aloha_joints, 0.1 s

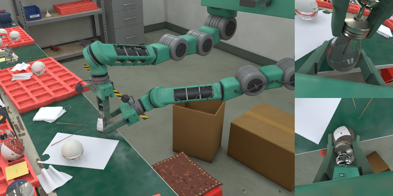R joints 6 74 10 22 50 -135 -123, 689 -310 75, 0 0 -100, -22 -98 0, 39. L joints -41 49 22 17 147 25 22, 697 -314 21, 81 -48 -35, -51 -86 0, 70. Torso joints 37. Base. Camera 1262 504 690, -61 -62 -49, -69 72 -4
[-0.714, 0.862, 0.386, 0.305, 2.563, 0.437, 0.391, 0.68, 0.109, 1.299, 0.172, 0.387, 0.881, -2.353, -2.149, 0.38, 0.037, 0.000, 0.000, 0.000]

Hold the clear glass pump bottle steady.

[-0.714, 0.861, 0.389, 0.305, 2.564, 0.439, 0.390, 0.53, 0.108, 1.290, 0.207, 0.351, 0.866, -2.334, -1.779, 0.24, 0.037, 0.000, 0.000, 0.000]
